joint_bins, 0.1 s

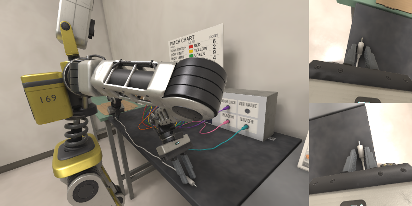R joints 79 69 -122 134 -134 98 -14, 251 -371 18, 0 -57 -82, -100 -1 1, 23. L joints 83 75 -127 133 -137 95 -19, 249 401 16, 0 58 -82, 100 0 0, 23. Torso joints 464. Base. Camera -5 -661 371, 48 84 -26, 85 -52 -12

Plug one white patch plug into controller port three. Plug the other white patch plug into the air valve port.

128 128 128 128 128 128 128 52 128 128 128 128 128 128 128 52 128 128 128 128
